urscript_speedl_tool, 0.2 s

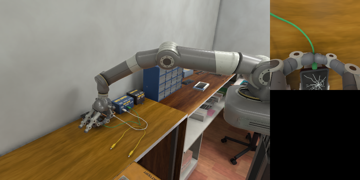R -209 624 876, -10 99 -13, -69 -16 -70, 0, tips 0 -13 159, 30 126 155, 0 6 161, -30 126 156. Base. Camera 661, 0 41 91, 100 1 0

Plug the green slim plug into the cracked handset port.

speedl(in_tool([-0.005, 0.001, 0.001, 0.00, 0.00, 0.00]), a=5)
rq_move(218)
set_thumb([0.000, -0.087, 0.015])
set_index([0.000, -0.005, 0.005])
set_middle([0.000, 0.111, 0.015])
set_ring([0.000, -0.008, 0.006])
set_base([-0.002, 0.000, 0.00])
